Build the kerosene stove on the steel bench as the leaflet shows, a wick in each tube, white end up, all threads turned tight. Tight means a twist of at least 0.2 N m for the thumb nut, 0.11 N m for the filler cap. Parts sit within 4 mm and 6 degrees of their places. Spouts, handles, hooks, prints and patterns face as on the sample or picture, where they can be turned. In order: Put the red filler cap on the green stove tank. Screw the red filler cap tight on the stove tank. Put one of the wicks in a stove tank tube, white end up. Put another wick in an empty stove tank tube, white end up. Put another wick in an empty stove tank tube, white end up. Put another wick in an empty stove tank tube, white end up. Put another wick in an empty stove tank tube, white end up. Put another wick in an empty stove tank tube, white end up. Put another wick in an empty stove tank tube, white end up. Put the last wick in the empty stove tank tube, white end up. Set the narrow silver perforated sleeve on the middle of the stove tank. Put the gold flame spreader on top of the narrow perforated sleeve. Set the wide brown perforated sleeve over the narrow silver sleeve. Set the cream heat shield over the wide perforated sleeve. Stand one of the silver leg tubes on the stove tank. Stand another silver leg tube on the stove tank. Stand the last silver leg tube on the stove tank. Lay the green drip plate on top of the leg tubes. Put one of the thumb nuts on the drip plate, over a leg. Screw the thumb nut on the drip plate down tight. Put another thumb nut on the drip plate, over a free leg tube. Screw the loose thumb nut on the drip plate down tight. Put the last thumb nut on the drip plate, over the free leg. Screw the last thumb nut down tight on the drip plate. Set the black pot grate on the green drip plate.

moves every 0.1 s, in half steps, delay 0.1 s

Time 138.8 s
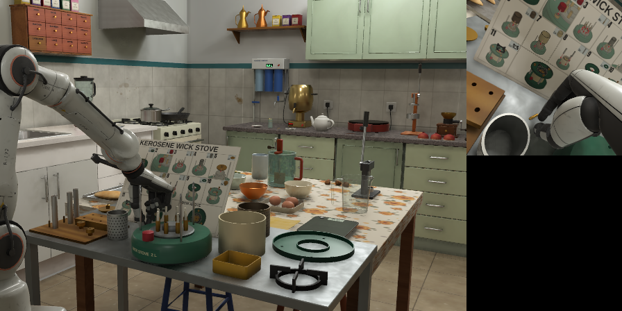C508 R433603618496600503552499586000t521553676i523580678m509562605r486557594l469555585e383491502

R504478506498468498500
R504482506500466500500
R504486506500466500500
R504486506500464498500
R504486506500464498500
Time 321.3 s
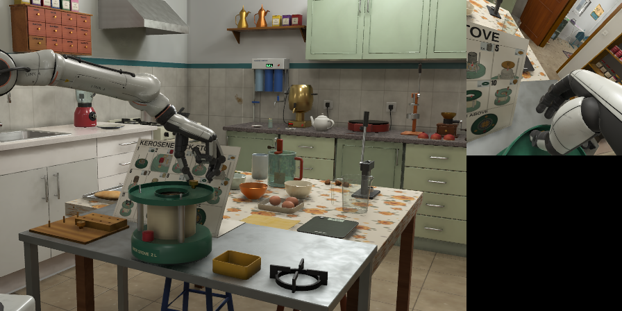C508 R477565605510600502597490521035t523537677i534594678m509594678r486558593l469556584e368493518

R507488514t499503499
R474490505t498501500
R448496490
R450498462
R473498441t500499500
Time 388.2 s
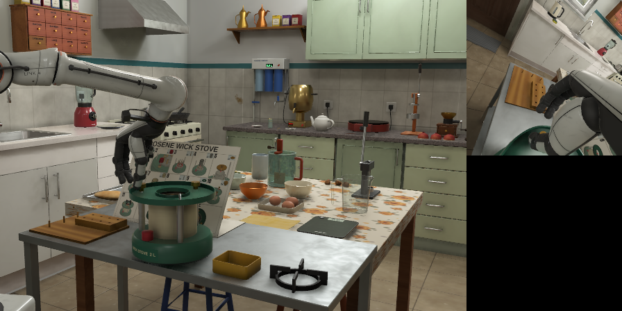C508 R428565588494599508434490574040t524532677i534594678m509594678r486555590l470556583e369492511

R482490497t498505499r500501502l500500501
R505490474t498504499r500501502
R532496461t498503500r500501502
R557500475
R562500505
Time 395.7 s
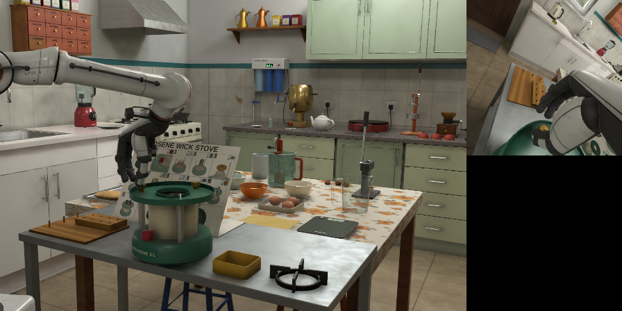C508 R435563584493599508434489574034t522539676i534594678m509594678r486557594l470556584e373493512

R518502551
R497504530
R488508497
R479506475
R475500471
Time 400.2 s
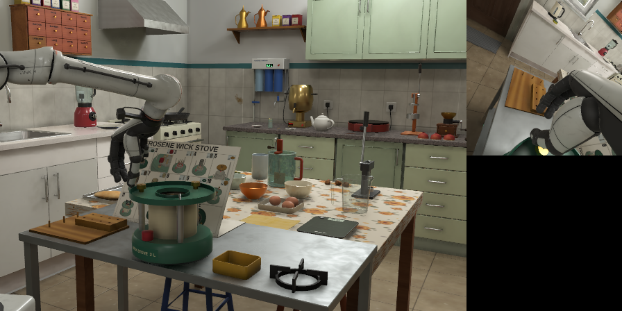C508 R426563587494599508433490574032t523541677i534594678m509594678r486557594l470556584e366492510

R551500480496500496500
R554504506492500492500
R537504512
R512500505496500496500
hold
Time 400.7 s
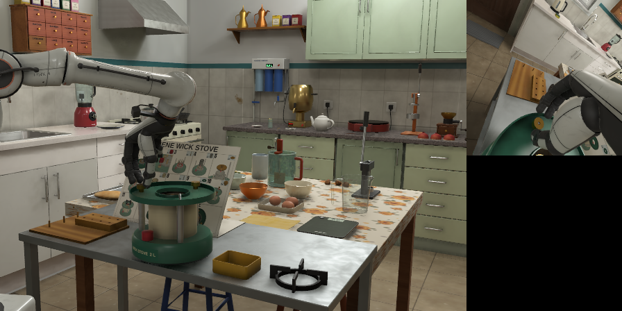C508 R437564585497600504433495574034t522539677i534594678m509594678r486557594l470556584e373493513

hold
R505498524506500504500
R510496544510500510500
R503504526
R490508492
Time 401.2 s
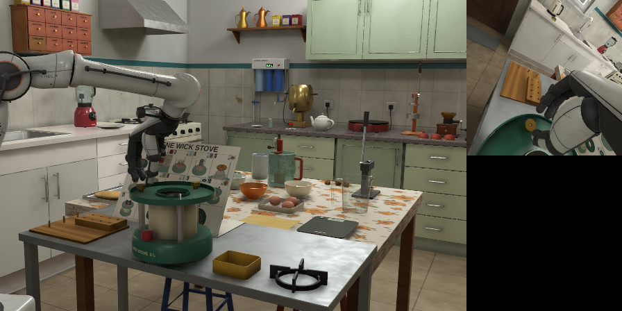C508 R437564591493599507433490574034t522539677i534594678m509594678r486557594l470556584e377495515

R479504473
R473500471
R467500481
R464500496t504502499
R464500512t504504499
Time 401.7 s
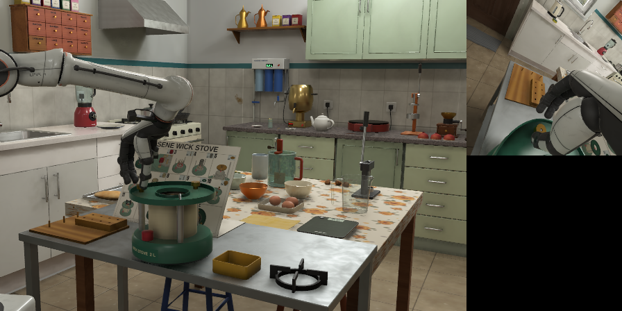C508 R432565586494599508434490574038t520535677i534594678m509594678r486557594l470556584e371493512

R467498521t503506499
R473494515
R480490499t499506499
R505492474t498501500
R532496459t498499500
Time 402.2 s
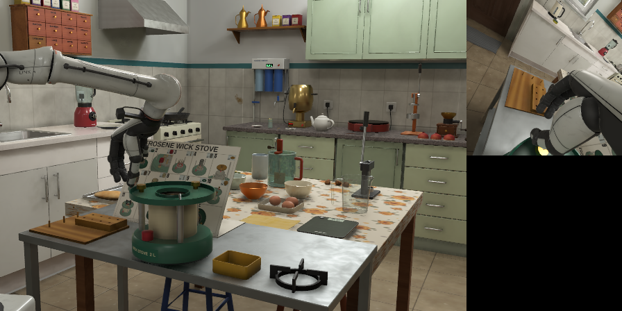C508 R425564588494600508433490574032t523541676i534594678m509594678r486557594l470556584e366492510

R557500475
R562500505
R544500538
R518502551
R497504528
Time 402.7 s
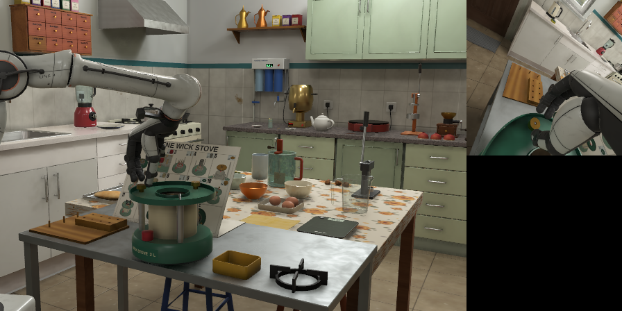C508 R438564590492599507434489574034t522539676i534594678m509594678r486557594l470556584e377495515

R486508497
R479506475
R475502471
R467500481
R462500496t504501500
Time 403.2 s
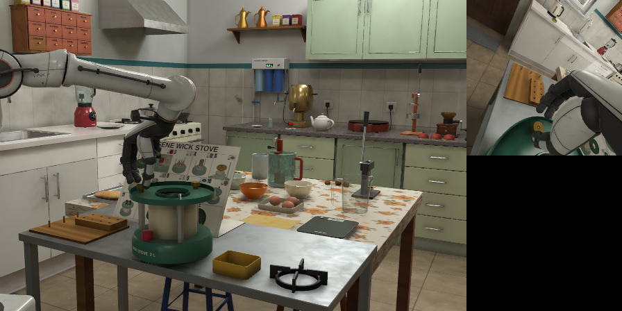C508 R433565586494599508434490574037t519536677i534594678m509594678r486557594l470556584e371493512

R464500512t504503500
R469500521t503505500
R473496515
R480492499t499505499
R505490474t498502499
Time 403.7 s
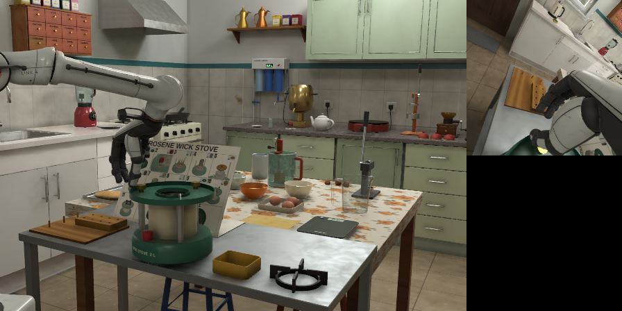C508 R425564588494600507434490574033t524540677i534594678m509594678r486557594l470556584e366492510

R532494459t498499500
R555500476
R562500507
R544500538
R518502551
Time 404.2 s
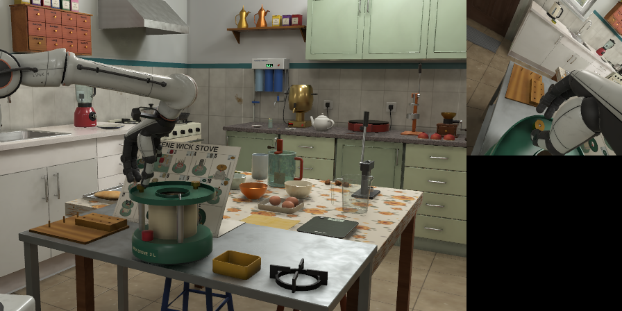C508 R437563585493599508434489574034t522539677i534594678m509594678r486557594l470556584e373493512

R497504530
R486508495
R479506475
R475500473
R467500481
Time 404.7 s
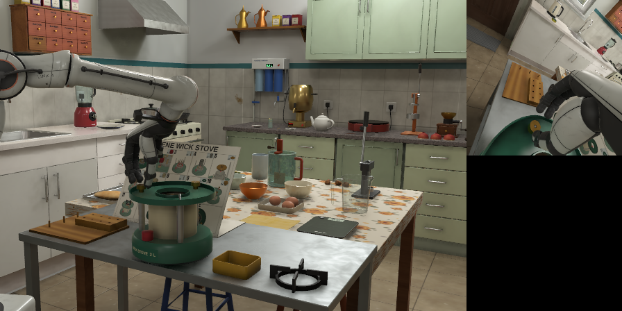C508 R434565587494599508433490574036t519537677i534594678m509594678r486557594l470556584e373493513

R462502494t504502500
R464500512
R469498521t502505499
R473494515
R480492499t499506499
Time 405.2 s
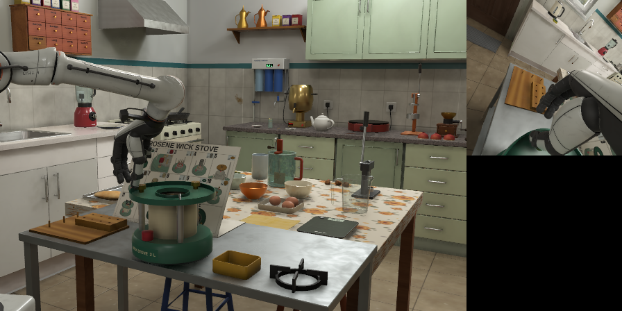C508 R427565588494600507434490574036t524537677i534594678m509594678r486557594l470556584e368492511

R505492476t499502500
R532496461t499499500
R555500476
R562500505t499498500
R544500538
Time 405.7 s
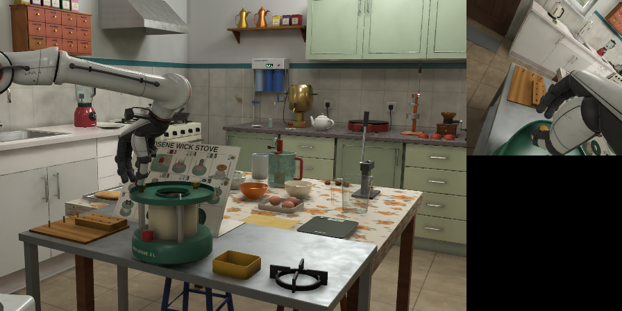C508 R435563584493599508434489574034t522539677i534594678m509594678r486557594l470556584e373493512

R518500551
R497504530
R486508497
R479506475
R475500471
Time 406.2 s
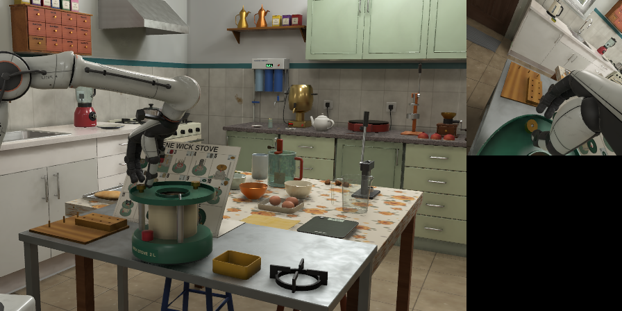C508 R436565589493599508433490574035t519538676i534594678m509594678r486557594l470556584e375494514

R467500481
R462500496t504502500
R464500512t504504500
R471498521t502505500
R475494515t500506499
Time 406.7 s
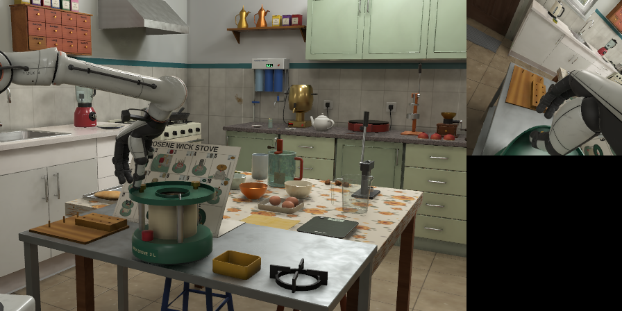C508 R427565588494600508434490574035t524537677i534594678m509594678r486557594l470556584e368492511

R482492499t498504499
R505492476t498500500
R530496463t498498500
R551500480496500496500
R556504506492500492500
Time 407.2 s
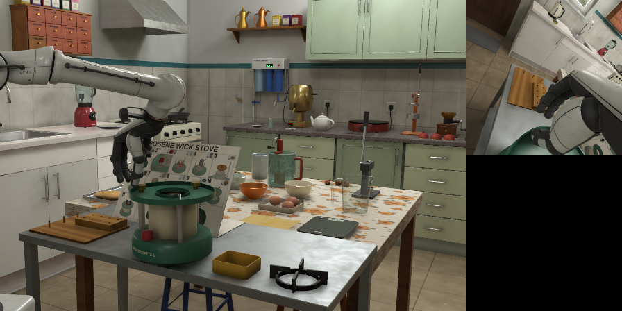C508 R431564584495600507434491574034t521539677i534594678m509594678r486557594l470556584e369492511

R537504512492500492500
hold
R498498500500500498500
R498498500
R500498500500502500500t500502500i500497500m500498500
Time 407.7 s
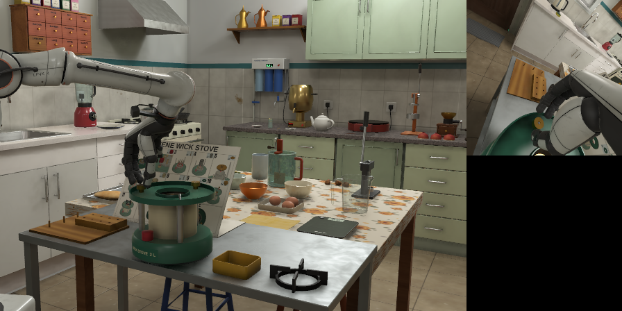C508 R436564585497600504433496574034t521539676i534594678m509594678r486557594l470556584e373493513

R500498500500516500500i500498500m500499500
R498500500500528500500t501508498i499496499m500497499r500501497l501500498
R498498498500520500500t500501500i500499500m499500500r500501500l501500500
R498498498t500505499i500497499m500497499r500500499l500500499
Rt499498501i501500500m500499501r500500502l500500501
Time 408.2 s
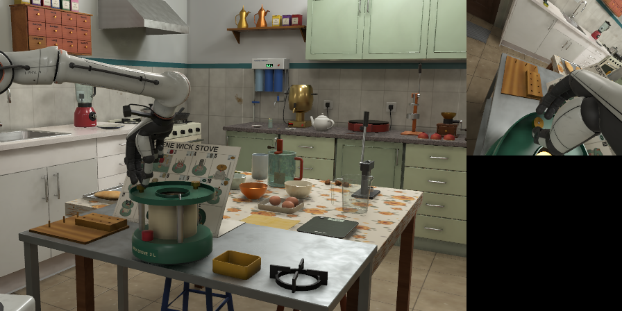C508 R436564585497600503444496583027t522543676i533591678m509592677r486557593l470556584e369492511

Rt500501500i500499500m500499500r499500500
Rt501506498i499497499m500497499r500501497l500500497
Rt500499500i500501500m500500501r500500501l500500501
Rt500499501i500500501m500499501
R498502500i500502501m500501500r500500502l501500502
R498506500t500506499i500497499m500497498r500500497l501500498
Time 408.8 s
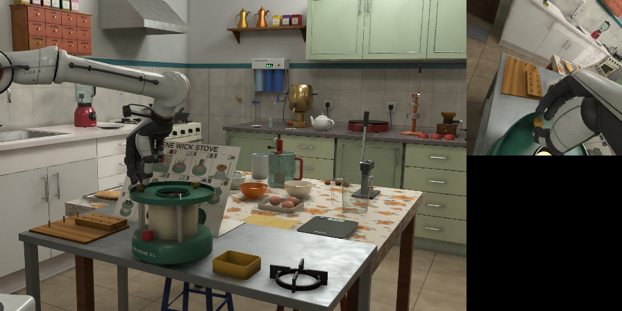C508 R436564585498600504444496583024t522544676i533590678m509589678r486557594l470556585e369492511

R500510500t500501500i500499500m500499500r500500499l501500500
R500512500t500504499i500497500m500497500r500500499l500500499
Rr500501497l500501497
Rt500498501i500501501m500501501r500500501l500500501
Rt500497501m500502501
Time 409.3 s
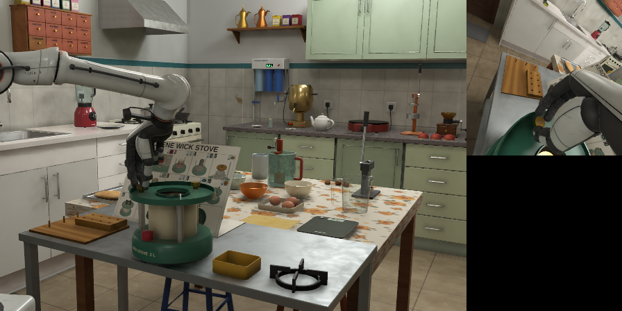C508 R436566585497600504444495583020t521546676i533587678m509587677r486558591l470556582e369492511

hold
Rt500502500i501498500m500497500
R500506498t500506500i501495500m500495500
Rm500495500
R500508498t500500499i499500500m500495500
R500508498500504498500i499501500m500495500
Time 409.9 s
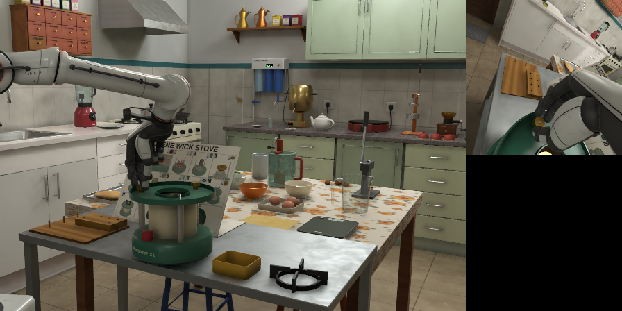C508 R436566586497600504444495583017t521546677i534585678m509584678r486557594l470556585e369492511

R500508498500516498500t501514496i499494498m500496497r500500499l500500499
R500508498500528498500t502526493i498489497m500492495r500500496l501500496
R500506498500534498500t504534489i497485495m499487493
R498504500500536498500t504531489r500500496l501501496
R498506500500536498500i497484495r500500496l501501496
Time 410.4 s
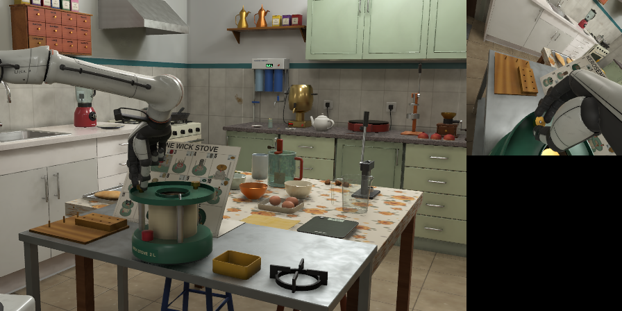C508 R436566585498600504459495591014t521548676i534584678m509583677r486557590l470556581e364491508

R498506500500536500500r500500496
R498506500500536500500r499501496l500501497
R498506500500536498500r499501496l500501497
R498506500500536498500
R498506502500536498500r500501496l500501497
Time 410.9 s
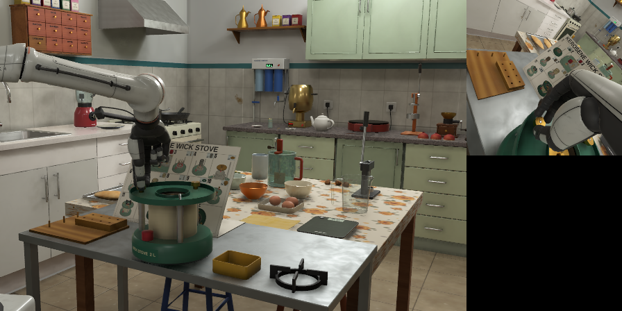C508 R436566585499600504491496600013t521549676i534583678m508582677r486558584l470558576e353490502

R498506502500536498500
R498506500500536498500
R498506500502534498500r499502499l500501499
R500506502500536498500
R500506502500536500500
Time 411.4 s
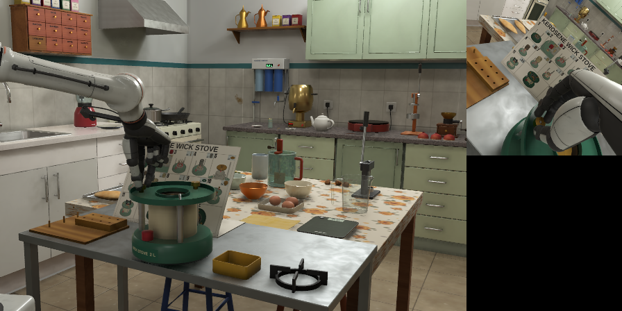C508 R436566585501600505528495596013t520549676i534583678m508582677r486559580l469559573e342491495

R498506500500536500500t506530489r500502499
R498506500500536500500
R500508502500536498500
R500508502500536498500
R498506502498536500500
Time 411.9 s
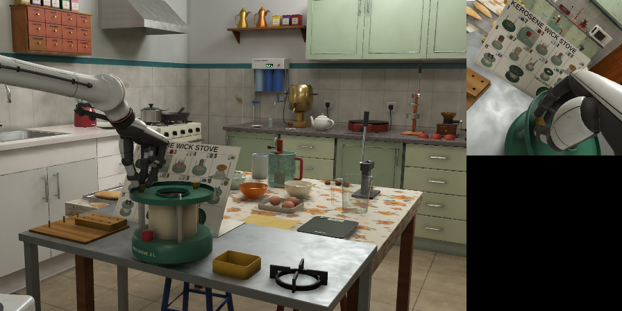C508 R436566585502600504557495582013t519548676i534583678m508583678r486561579l469560572e337492490

R500506502498536500500
R500508502500534500500
R500506500500522498500t509530489
hold
hold
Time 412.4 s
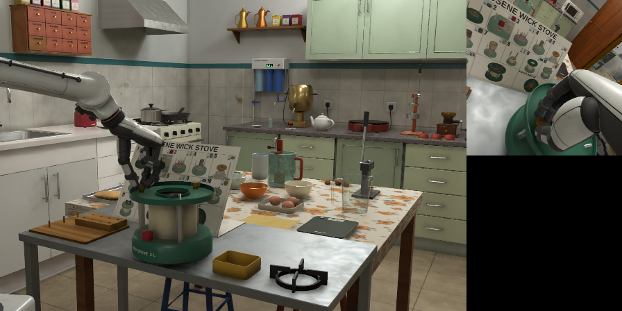C508 R436566585504600503576495564013t517549676i534582678m509583678r486561579l469560572e336492487

hold
Rt506516496i498493498m500492497
R502504500t499500500i500499500m500499500
R502498500t500499500i500501500m500501500
R500492500500498500500t500499500i500502500m500502500
R500492498498482500500t501499499m500502499
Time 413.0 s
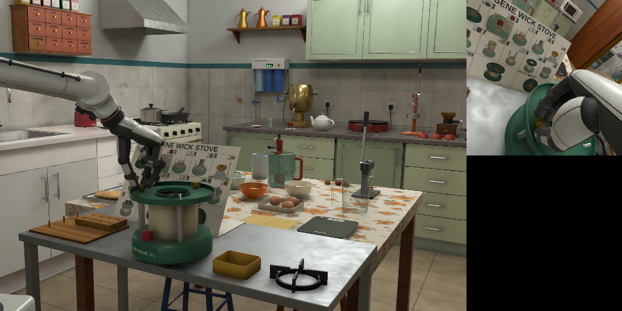C508 R436566586504600503576495565017t517546677i534584679m509585678r486561579l469560572e336492487

R500494498498464500500t501498500i500503500m500503500
R500498500498456500500t502496500i500506500m500505500r500497504l501497503
R500498500500454498500t503497500r500496505l500498504
R500500500500450498500r500498509l501497508
R500500500498446500500r500499506l501500505
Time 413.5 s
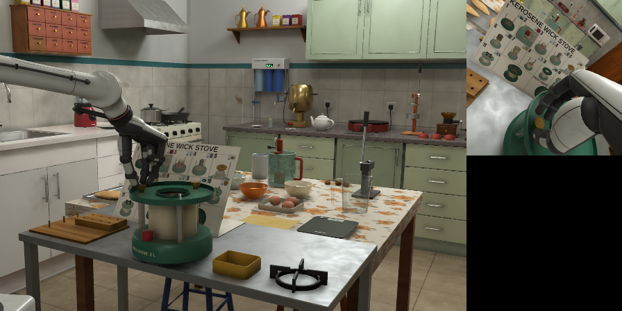C508 R436565585504600502545496589027t520542676i534590678m509590678r486558585l469557577e338491492

R502498502498444500500l501500503
R502498502500440500500t501500501r500500503l500500502
R500500500498434500500r500500503l500500502
R500500498498434500500t501500500r500500503l500500502
R500500500498460500500r500500503l501500502
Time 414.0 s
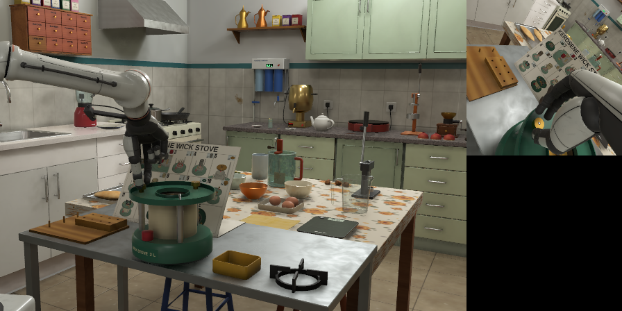C508 R436565585504600503489497599027t521542677i534590678m509590678r486557592l469556582e351490501

hold
R498500500500498502500l501499502
hold
hold
R502502498500500506500t500502500i500498500m500498500
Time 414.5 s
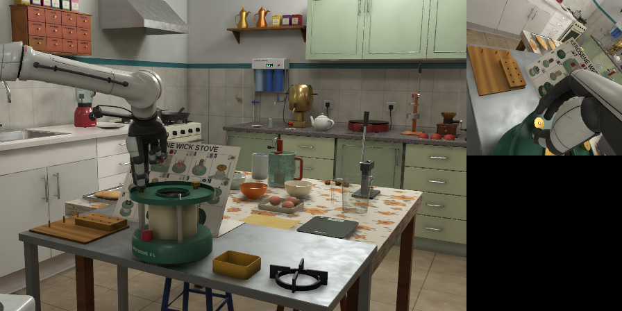C508 R436565585504600503483497598027t521542676i534590678m509590678r486557594l470555585e353490502

R504508498502500508500t500503499i499497499m500498499r500500499l500500499
R504512500502500506500t500501500i500498500m500498500r500499500l501500500
R500512498t500502500i500498500m500499500r500500499l501500500
Rt500505499i500497499m500498499r500500497l500501498
R498504500t500500501i500502500m500501500r500500501l500500501
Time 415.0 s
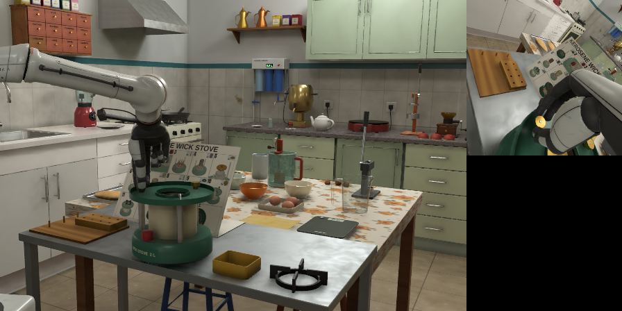C508 R436567585500600505483495598021t521545676i533586678m509588678r486557593l470555584e356490504

Rm500501500r500500501l500500501
Ri500503501m500501501
Rt500503500m500498501
Rt500507500m500496501
R498504500m500495500
Rt500501499m500494499
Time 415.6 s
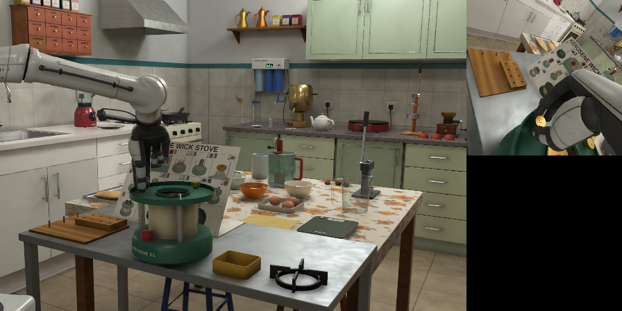C508 R436567585500600505483495598018t521547678i533587678m509585679r486557594l470556585e356490504

R498504500500502500500m500494500
R498504500500516500500t501510498i500499500m500497499
R498504500500528500500t502522494i499494498m500494496r500501497l500500497
R496502500500534500500t503532489i499488496m499489493r500500496l501500496
R496502500500534500500t504533488i498487495m499486493r500500496l501501496
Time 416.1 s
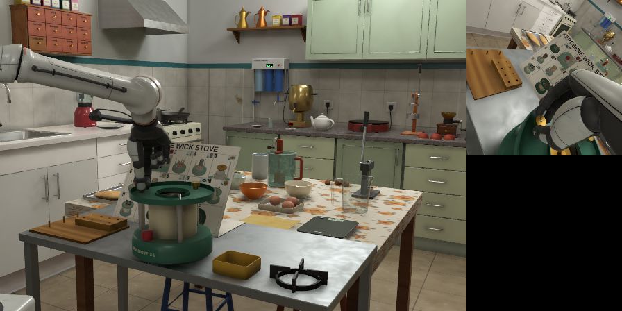C508 R437567585500600505497495600015t520549677i533587677m509583678r486558592l470556583e353490502

R496500502500536500500t506532489i498487496r500500496l501501496
R498500502500536498500t508531489r500500496l501501496
R498500502502536498500r500501496
R498500502502536498500t510531488r500501496l500501497
R496500504500536500500
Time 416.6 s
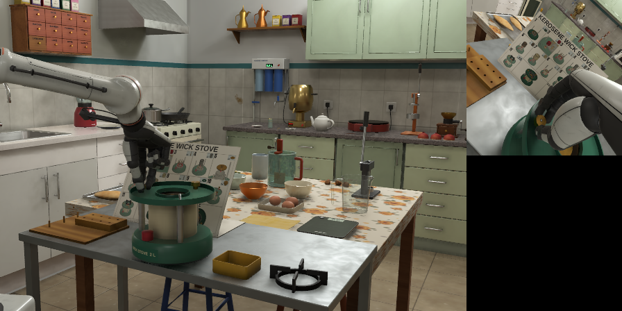C508 R436567585501600504529496596012t516550676i534585677m509582677r486558585l470557577e344490497

R496500504500536500500t512531489r499501496l500501497
R496500504500536500500
R498500504500536498500t515530489i497488496r499501497l500501498
R498500504502536498500
R498500504502536498500t516531489r500502498l500501499
